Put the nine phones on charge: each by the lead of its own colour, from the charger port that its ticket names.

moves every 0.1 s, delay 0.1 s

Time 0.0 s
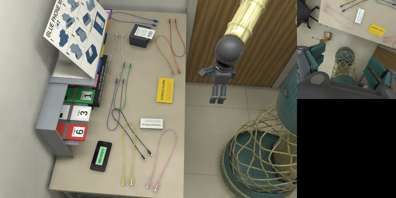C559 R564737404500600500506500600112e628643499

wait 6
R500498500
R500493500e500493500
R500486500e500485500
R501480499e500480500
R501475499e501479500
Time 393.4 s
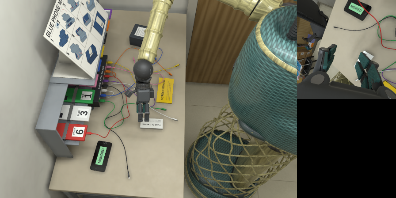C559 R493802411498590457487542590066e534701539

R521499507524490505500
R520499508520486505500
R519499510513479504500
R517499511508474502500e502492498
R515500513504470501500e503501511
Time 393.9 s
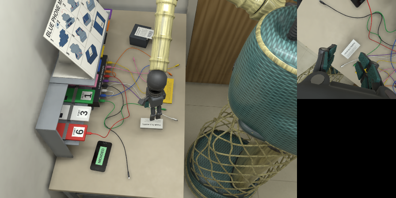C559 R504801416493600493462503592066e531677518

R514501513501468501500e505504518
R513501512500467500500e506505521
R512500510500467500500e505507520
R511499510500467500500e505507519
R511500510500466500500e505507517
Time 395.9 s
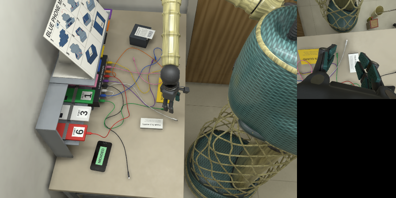C559 R528813431510599496457500410066e533696537

R500548500e491531492
R500538500500500501500e493524492
R500526500e496518495
R500514500
R501506499
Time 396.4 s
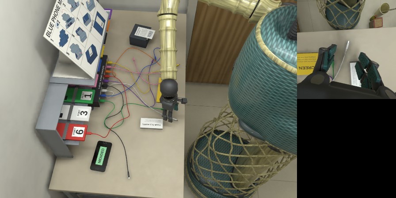C559 R528836431510599496458500409066e529711533

hold
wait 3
R500500500
hold
hold
R500501500500500500460
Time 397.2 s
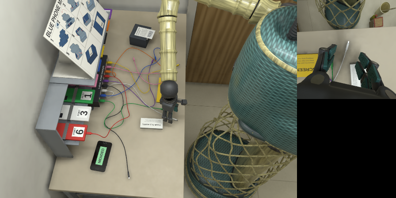C559 R528838430509599496458500409066e529713532

R500503501500499500460
R500505501500499500460
R499505501500499500467
R499505501
R500505501
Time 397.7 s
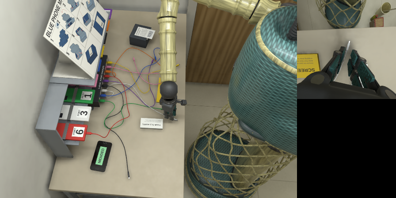C559 R528840431509599496459500409020e529713532

R500506501500499500500
R500506501
R500505501
R500505500e500508500
R500506500
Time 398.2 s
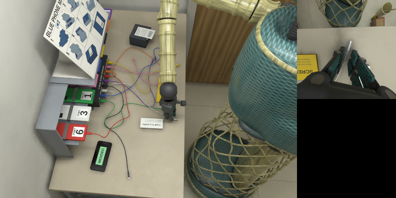C559 R528843431509599496460500408020e528715532

R500506500
R500504500
R500503500
R500503500
hold
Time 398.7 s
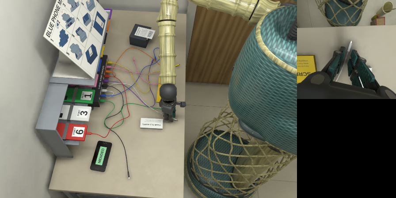C559 R528846431510599496460500408020e528718532

R500502500
R500500500
hold
hold
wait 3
R500500500500500500490
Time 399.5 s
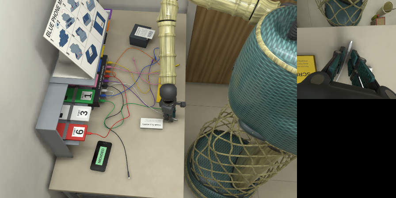C559 R528846432509599496460500408020e528718531

R499500500500500499490
R499500500500500499490
R500499500500500500492
hold
hold
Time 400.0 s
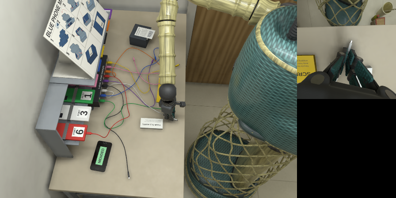C559 R528846432510599496460500408006e528718532

hold
hold
R500496500
R499491500
R496483500
R491475500e503483504
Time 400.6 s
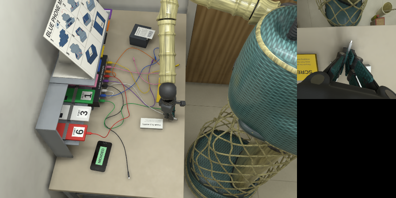C559 R527843432510599496460500408006e528716532

R482467501e505480507
R475461502e506477507
R469458502e506477506
R465459503500501500500e506477505
R468466503500506500500e505484504
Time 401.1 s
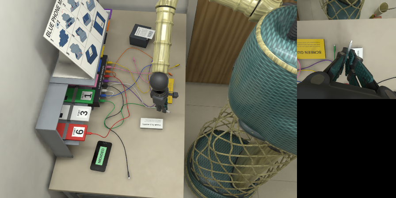C559 R515823433510599496460500408006e531704535

R473473502500513500500e505487505
R480482502500520500500e504489504
R486489502500526500500e503491502
R491495501500531500500e503492503
R493498501500533500500e502492500
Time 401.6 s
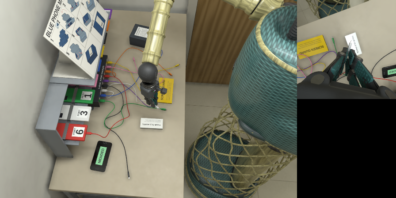C559 R503812434508599493431500428006e533697537

R494499500500533501500e502491500
R495499499500533501500e501490497
R496498498500534500500e500490494
R496498497500534500500e500489493
R495498496500533500500e499489491
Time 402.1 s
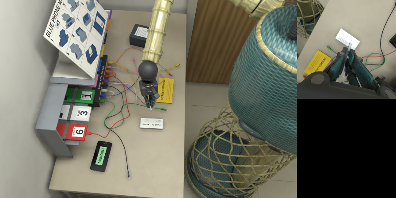C559 R500811433502599489401500483006e534692537

R495498495500533500500e498488489
R496498494500534500500e497489486
R496498493500534500500e497488485
R495498492500534500500e497488484
R494498491500534500500e496489482
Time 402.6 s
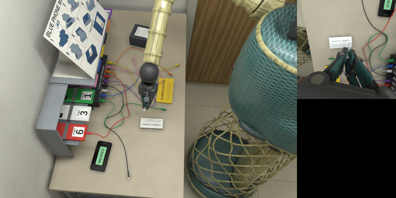C559 R497810430495599491411500545006e533685530

R494498491500533500500e496489480
R493498490500533500500e496490480
R492499489499532499500e496495483
R490498490497530498500e497499490
R489498492492525497500e499509506
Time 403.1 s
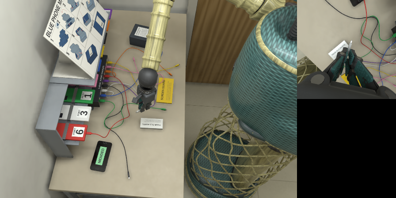C559 R493809425492599494454502589006e531680520

R487498494486519496500
R486498495479513495500
R485499496475509494500
R484499497472507495500e514564558
R484500497472506496500e518573556
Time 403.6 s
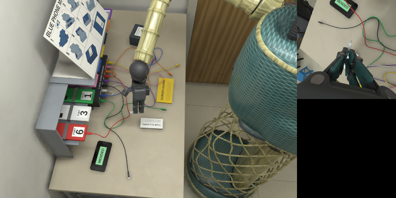C559 R486808421497593464483535592006e533694535

R485500497471505496500
R485501496471505497500e522576538
R484501496471506498500e522567528
R485501495471507499500e523565522
R485501495471507499500e525571516
